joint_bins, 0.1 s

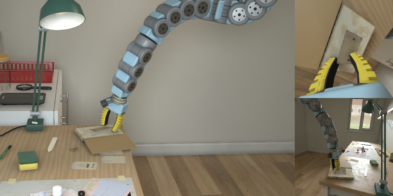R joints 12 33 -18 -16 -23 -9 -11, 751 39 36, 24 -18 -95, 77 -55 30, 36. Torso joints 378. Base. Camera 906 1864 741, -16 -94 -30, -99 15 5

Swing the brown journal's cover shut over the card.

128 128 129 128 131 128 124 97 128 128 128 128
